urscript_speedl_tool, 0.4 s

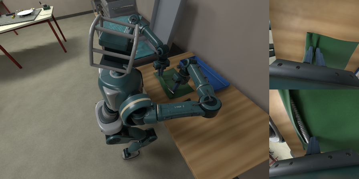R 229 690 574, -32 94 -14, 89 35 30, 0. L 148 676 721, -2 100 0, 95 2 32, 12. Base. Camera 710, -6 76 65, 100 7 0

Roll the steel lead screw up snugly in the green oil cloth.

speedl(in_tool([0.001, -0.018, 0.007, 0.00, 0.00, 0.00]), a=5) # right
rq_move(255) # right
speedl(in_tool([0.000, 0.000, 0.000, 0.00, 0.00, 0.00]), a=5) # left
rq_move(227) # left
set_base([0.000, 0.000, 0.000])
